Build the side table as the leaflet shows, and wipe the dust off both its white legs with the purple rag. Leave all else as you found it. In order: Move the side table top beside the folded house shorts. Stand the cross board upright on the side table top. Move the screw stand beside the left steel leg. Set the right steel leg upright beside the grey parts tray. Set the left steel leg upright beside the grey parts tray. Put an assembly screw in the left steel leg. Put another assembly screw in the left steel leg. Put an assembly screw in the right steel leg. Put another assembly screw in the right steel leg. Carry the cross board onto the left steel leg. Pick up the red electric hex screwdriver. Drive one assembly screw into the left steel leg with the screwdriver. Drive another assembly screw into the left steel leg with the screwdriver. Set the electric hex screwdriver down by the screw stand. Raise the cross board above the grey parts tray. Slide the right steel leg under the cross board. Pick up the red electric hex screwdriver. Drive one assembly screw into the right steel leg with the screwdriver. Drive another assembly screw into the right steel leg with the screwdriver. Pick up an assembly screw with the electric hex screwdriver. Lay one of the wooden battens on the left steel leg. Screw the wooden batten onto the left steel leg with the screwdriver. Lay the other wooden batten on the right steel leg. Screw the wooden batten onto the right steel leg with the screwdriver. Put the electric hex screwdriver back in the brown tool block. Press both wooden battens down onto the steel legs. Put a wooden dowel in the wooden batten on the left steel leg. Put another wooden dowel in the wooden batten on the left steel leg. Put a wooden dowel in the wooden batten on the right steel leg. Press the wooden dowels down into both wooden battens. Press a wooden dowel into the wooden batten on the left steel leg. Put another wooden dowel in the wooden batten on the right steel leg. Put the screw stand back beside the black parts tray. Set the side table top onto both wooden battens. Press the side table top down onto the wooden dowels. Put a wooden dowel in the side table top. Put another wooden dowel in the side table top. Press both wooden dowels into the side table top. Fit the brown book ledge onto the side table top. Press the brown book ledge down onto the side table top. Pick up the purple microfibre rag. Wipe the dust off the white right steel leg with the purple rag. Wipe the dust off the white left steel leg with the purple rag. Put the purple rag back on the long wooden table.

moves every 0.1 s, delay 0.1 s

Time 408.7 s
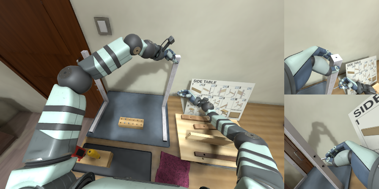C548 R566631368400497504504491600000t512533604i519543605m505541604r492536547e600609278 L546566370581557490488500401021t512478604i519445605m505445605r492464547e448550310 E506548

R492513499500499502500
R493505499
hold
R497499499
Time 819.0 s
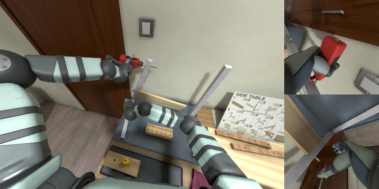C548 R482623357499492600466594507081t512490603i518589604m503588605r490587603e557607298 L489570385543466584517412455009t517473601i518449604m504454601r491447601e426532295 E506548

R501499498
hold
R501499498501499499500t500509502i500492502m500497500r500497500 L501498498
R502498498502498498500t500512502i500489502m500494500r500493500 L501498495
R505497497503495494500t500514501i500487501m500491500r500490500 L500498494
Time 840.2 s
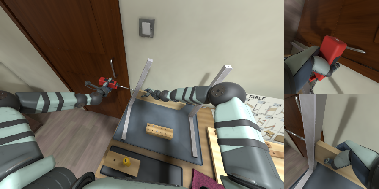C548 R502636370423564502506505600009t513525604i517547605m503548604r488548602e569559301 L449608381544473585528414458009t518473601i519449604m503454601r490446601e397556290 E506548

R499501499 L505500498
R498501499 L505500498
R497500499 L505500499
R496500499i499476486m501481488 L506501499
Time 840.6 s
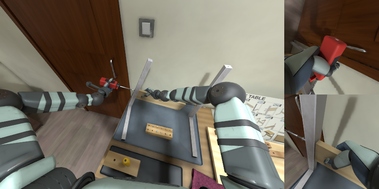C548 R502636370423564502507505600009t513525604i517547605m503547604r488548602e569559301 L450609381544473585528414458009t518473601i519449604m503454601r490446601e398556291 E506548

L506501498
R496500499 L506500498
L506500498499500500500
Lt501465482m500504498
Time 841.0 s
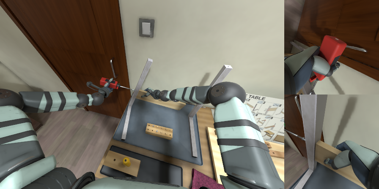C548 R502636371423564502507505600009t513525604i518547605m504547604r488548602e569559302 L450609381544473585528414458009t519473601i519449604m503454601r490447601e398556291 E506548

L506500499
hold
hold
hold
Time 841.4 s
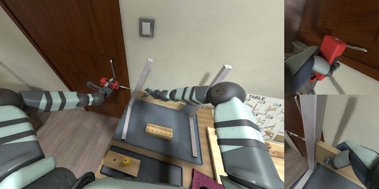C548 R502636371423564502507506600009t513525604i518547605m504547604r488548602e569559302 L451609382544474586528413459009t519473601i518449604m503455601r490447601e398556291 E506548

hold
hold
hold
hold
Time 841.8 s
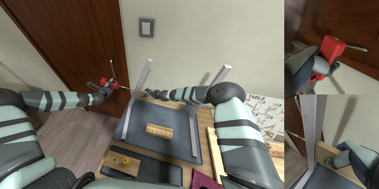C548 R502636371423564502507506600009t513525604i518547605m504547604r488548602e569559301 L451609381544474586528413459009t519473601i518449604m503455601r490447601e398556291 E506548

hold
hold
hold
hold
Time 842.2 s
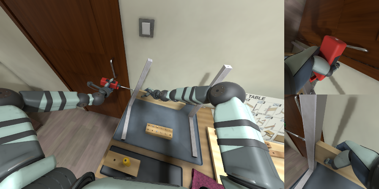C548 R502636371423564502507506600009t513525604i518547605m504547604r488548602e569559301 L451609381544474586528413459009t519473601i518449604m503455601r490447601e398556291 E506548

L505499498
Rm501482488r502492497 L506500498
Lt500465482m501504498
hold
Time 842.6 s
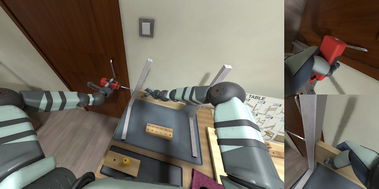C548 R502636371423564502507505600009t513525604i518547605m503547604r489548602e569559302 L451609381544474586528413459009t519473601i518449604m503455601r490447601e399556291 E506548

R496500499
L505500499
Rm502483489
hold
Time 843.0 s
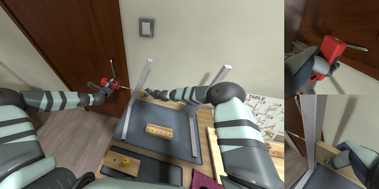C548 R502636371423564502507505600009t512525604i518547605m503547604r489548602e569559302 L451610381544474586528413459008t518473601i518449604m504455601r490447601e399556292 E506548

hold
L506500499
hold
hold
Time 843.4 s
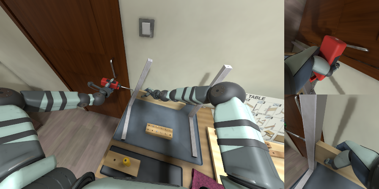C548 R502636371423564502507505600009t512525604i518547605m503547604r489548602e569559302 L452610381544474586528413459008t518473601i518449604m504455601r490447601e399556292 E506548

hold
hold
L506500498
hold
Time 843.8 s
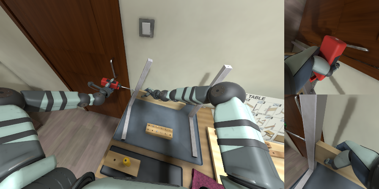C548 R502636371423564502507505600009t512525604i518547605m503547604r489548602e569559302 L452610381544474586528413459008t518473601i518449604m504455601r490447601e399556292 E506548

hold
L507500499
hold
hold
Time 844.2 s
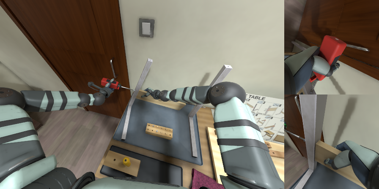C548 R502636371423564502507505600009t512525604i518547605m503547604r489548602e569559302 L452610381544474586528413459008t519473601i518449604m504455601r490447601e399556292 E506548

hold
L507500498
hold
hold
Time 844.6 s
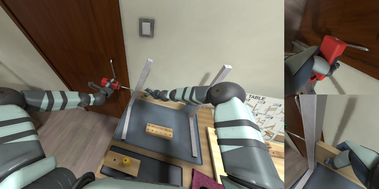C548 R502636371423564502507505600009t512525604i518547605m503547604r489548602e569559302 L452610381544474586528413460008t519473601i518449604m504455601r490447601e400556292 E506548

hold
hold
L506500498
hold
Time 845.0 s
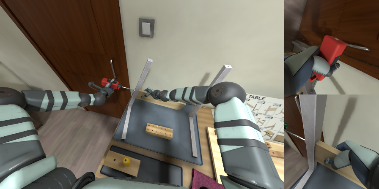C548 R502636371423564502507505600009t512525604i518547605m503547604r489548602e569559302 L452610381544474586528413460008t518473601i518449604m504455601r490447601e400556292 E506548

L506500499
hold
hold
hold
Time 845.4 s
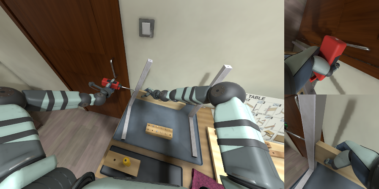C548 R502636371423564502507505600009t512525604i518547605m503547604r489548602e569559302 L453610381544475586528413460008t518473601i518449604m504455601r490447601e400556292 E506548

Rm501483490r501491496
Lt499465482m500503498
hold
hold
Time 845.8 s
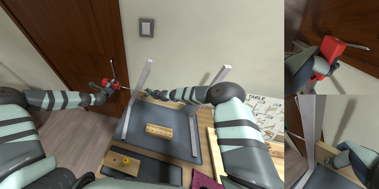C548 R502636371423564502507505600009t512525604i518547605m504547604r489548602e568559302 L453610381544475586528413460008t518473601i518449604m504455600r490447601e400556292 E506548

hold
hold
R496500499
hold
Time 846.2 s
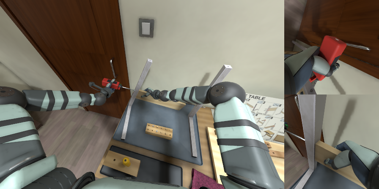C548 R501636371423564502507505600009t512525604i518547605m504547604r489548602e568559301 L453610381544475586528413460008t518473601i518449604m504455600r490447601e400556292 E506548

hold
hold
L504500498
L505500498
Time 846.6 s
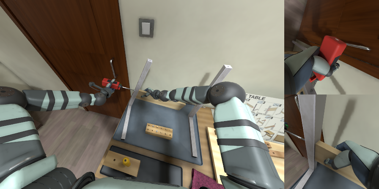C548 R501636370423564502507505600009t512525604i518547605m504547604r489548602e568559301 L453610381544475586528413460008t517473601i518449604m504455600r490447601e400556293 E506548

hold
hold
hold
L505500499
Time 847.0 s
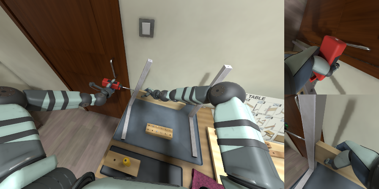C548 R502636371423564502507505600009t512525604i518547605m504547604r489548602e569559301 L453610381544475586528413460008t518473601i518449604m504455600r490447601e400556293 E506548

hold
hold
L506499498m500502500
hold
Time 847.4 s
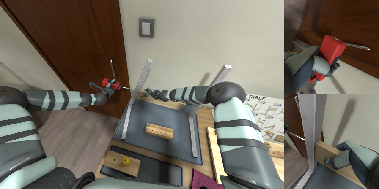C548 R502636371423564502507505600009t512525604i518547605m504547604r489548602e569559302 L453610381544475586528413460008t518473601i518449604m504455600r490447601e400556293 E506548

Rt507546469r502490495 L506500499
L506500499
hold
L507500498
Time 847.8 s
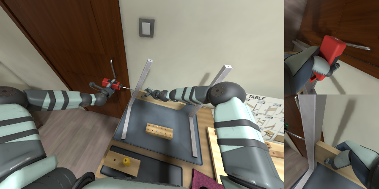C548 R502636371423564502507505600009t513525604i518547605m504547604r489548601e569559301 L454610381544475586528413460009t518473601i518449604m504455601r490447601e400556293 E506548

hold
hold
hold
hold
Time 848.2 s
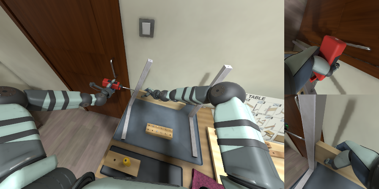C548 R502636371423564502507505600009t513525604i518547605m504547604r489548601e569559302 L454611381544475586528413460009t518473601i518449604m504455601r490447601e401556293 E506548

L507499498
L508499498
hold
hold
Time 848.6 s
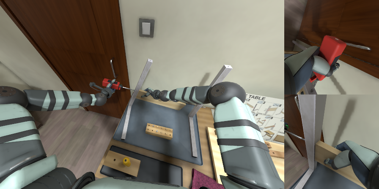C548 R502636371423564502507505600009t513525604i518547605m504547604r489548601e569559301 L454611381544475586528413460008t518473601i518449604m504455601r490447601e401556293 E506548

hold
L508500498
hold
Rm501484491r501491495
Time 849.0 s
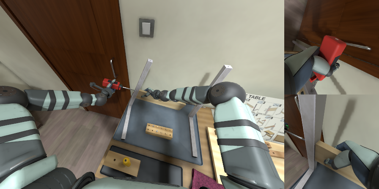C548 R502636371423564502507505600009t513525604i518547605m504547604r489548601e569559301 L454611381543475586528413461008t518473601i518449604m504455601r490447601e401556293 E506548

hold
hold
Rm503486492r501492496
hold
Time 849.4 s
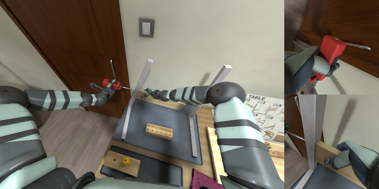C548 R502636371423564502507505600009t512525604i517547605m501548604r489548601e569559301 L454611381544475586528413460008t518473601i518449604m504455601r490447601e401556293 E506548

Rm504487493 Lm500503498
hold
Rm503485492
Rm498482489
